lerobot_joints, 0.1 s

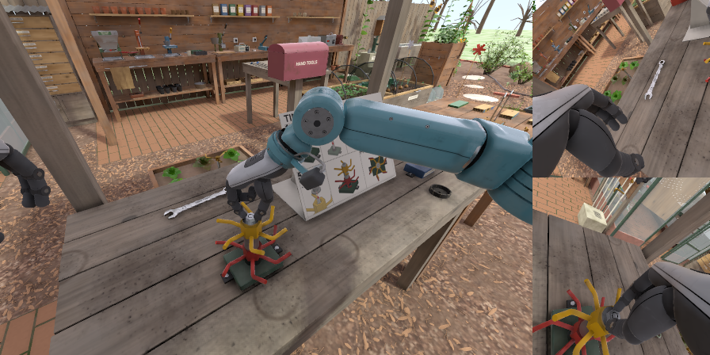R joints 105 27 -84 97 97 -61 -3, 492 5 158, 0 -1 -100, 27 96 -1, 4, tips 15 34 124, 16 61 125, 7 44 66. L joints 126 77 -76 134 90 -94 57, 400 297 262, 0 0 -100, -100 0 0, 49, tips 15 -15 124, 21 -78 125, 4 -79 125. Torso joints 249. Base. Head -4 35. Camera 179 -6 461, 82 -5 -57, -6 -100 0
{"right_j1.pos": 105.0, "right_j2.pos": 26.5, "right_j3.pos": -83.8, "right_j4.pos": 97.5, "right_j5.pos": 97.2, "right_j6.pos": -61.3, "right_j7.pos": -2.9, "right_grip.pos": 4, "right_thumb_x.pos": 14.6, "right_thumb_y.pos": 33.6, "right_thumb_z.pos": 123.8, "right_index_x.pos": 16.2, "right_index_y.pos": 61.0, "right_index_z.pos": 124.7, "right_middle_x.pos": 6.7, "right_middle_y.pos": 43.8, "right_middle_z.pos": 66.3, "left_j1.pos": 125.9, "left_j2.pos": 77.0, "left_j3.pos": -76.0, "left_j4.pos": 133.7, "left_j5.pos": 90.3, "left_j6.pos": -93.8, "left_j7.pos": 56.6, "left_grip.pos": 51, "left_thumb_x.pos": 15.1, "left_thumb_y.pos": -15.2, "left_thumb_z.pos": 124.1, "left_index_x.pos": 21.3, "left_index_y.pos": -78.5, "left_index_z.pos": 125.2, "left_middle_x.pos": 3.7, "left_middle_y.pos": -78.9, "left_middle_z.pos": 125.5, "t1.pos": 248.9, "forward.pos": 0.0, "left.pos": 0.0, "turn_left.pos": 0.0, "pan.pos": -3.5, "tilt.pos": 35.0}

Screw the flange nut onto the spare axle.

{"right_j1.pos": 108.7, "right_j2.pos": 27.0, "right_j3.pos": -88.1, "right_j4.pos": 106.7, "right_j5.pos": 78.8, "right_j6.pos": -62.4, "right_j7.pos": 35.4, "right_grip.pos": 0, "right_thumb_x.pos": 16.3, "right_thumb_y.pos": 44.7, "right_thumb_z.pos": 120.2, "right_index_x.pos": 17.4, "right_index_y.pos": 51.1, "right_index_z.pos": 121.7, "right_middle_x.pos": 6.7, "right_middle_y.pos": 43.8, "right_middle_z.pos": 63.3, "left_j1.pos": 125.9, "left_j2.pos": 76.8, "left_j3.pos": -76.0, "left_j4.pos": 133.6, "left_j5.pos": 90.2, "left_j6.pos": -93.8, "left_j7.pos": 56.6, "left_grip.pos": 51, "left_thumb_x.pos": 15.3, "left_thumb_y.pos": -15.3, "left_thumb_z.pos": 124.1, "left_index_x.pos": 21.3, "left_index_y.pos": -78.5, "left_index_z.pos": 125.2, "left_middle_x.pos": 3.7, "left_middle_y.pos": -79.0, "left_middle_z.pos": 125.4, "t1.pos": 248.8, "forward.pos": 0.0, "left.pos": 0.0, "turn_left.pos": 0.0, "pan.pos": -3.5, "tilt.pos": 35.0}
